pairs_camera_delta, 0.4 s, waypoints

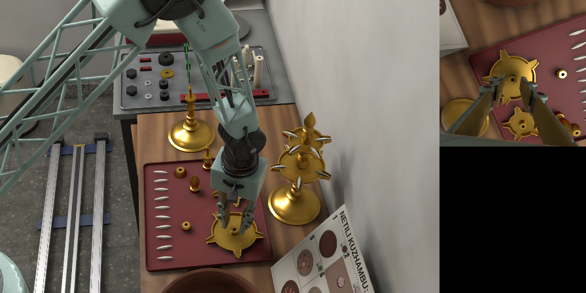R 41 202 1480, -3 67 74, -94 -27 22, 38. Camera 1283, 2 -68 -74

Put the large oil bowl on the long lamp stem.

position x=+0 y=+15 z=+18 rotation rx=-0.2 ry=+0.5 rz=-0.3
